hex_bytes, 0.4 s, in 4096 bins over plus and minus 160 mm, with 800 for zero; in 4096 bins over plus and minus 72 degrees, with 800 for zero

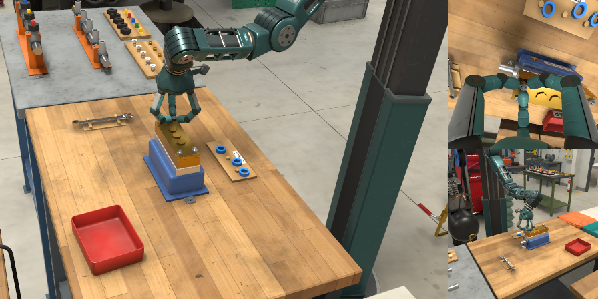R -68 689 1153, 0 100 -1, 19 -1 -98, 16, tips 0 -16 136, 14 8 137, -14 8 136. Base. Camera 807, 5 55 83, 100 -9 0

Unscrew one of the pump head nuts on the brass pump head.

8037F87FE8088008E0E45800800800800800800800800800800800800
